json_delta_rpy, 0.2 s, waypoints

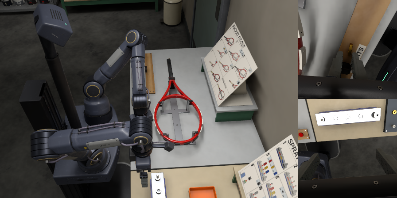R 307 -388 345, 0 0 -100, 0 -100 0, 110. L 302 19 51, 0 1 -100, -96 -28 0, 17. Base. Camera 322 -901 1231, 2 70 -72, 100 -6 -3

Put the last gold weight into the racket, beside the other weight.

{"right": {"position": {"x": -0.2, "y": 0.1, "z": 0.0}, "rotation": {"roll": 0.0, "pitch": -0.1, "yaw": 0.0}}, "left": {"position": {"x": -5.9, "y": -17.5, "z": -6.5}, "rotation": {"roll": -0.4, "pitch": -0.1, "yaw": -5.0}}, "base": {"forward": 0.4, "left": -0.2, "turn_left": 0.0}}
